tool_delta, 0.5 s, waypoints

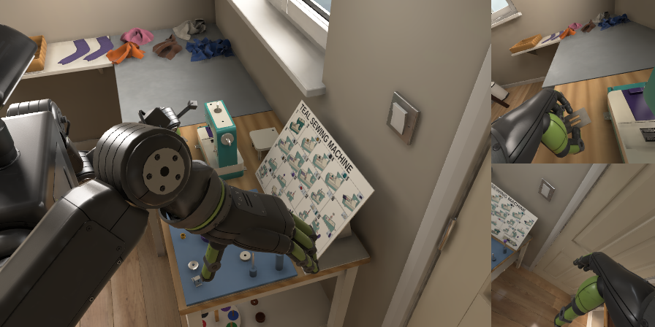R 6 419 313, 0 100 0, 96 0 29, 96, tips 15 -12 123, 21 106 124, 4 106 125, -13 107 122, -28 104 102. L -248 874 1156, 25 95 19, 61 0 -79, 18, tips 17 -23 108, 17 -68 108, 6 -45 63, -10 -41 57, -22 -41 52. Base. Camera 930, -1 64 77, 100 1 0

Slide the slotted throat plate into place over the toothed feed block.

R500500500 L550544500489500535485t500488495i502512494m500500500r500498499l500499499 B500500500
